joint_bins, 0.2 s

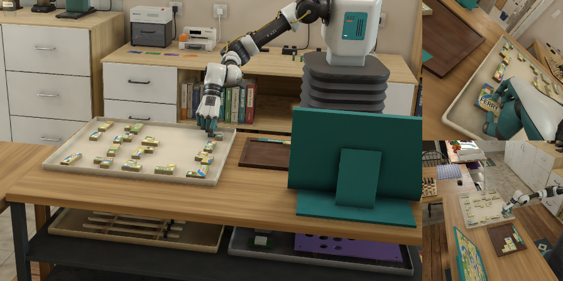R joints 4 56 93 48 -54 13, 474 -529 7, 1 0 -100, 99 -14 1, 12, tips 18 27 107, 18 65 108, 6 44 67, -10 40 59, -21 40 54. Torso joints 282. Base. Camera 2394 -489 708, -94 -2 -35, -3 100 3

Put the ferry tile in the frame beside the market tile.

127 134 133 131 126 133 0 128 128 128 128 127 128 128 128 127 128 129 127 128 129 126 128 128 128 128
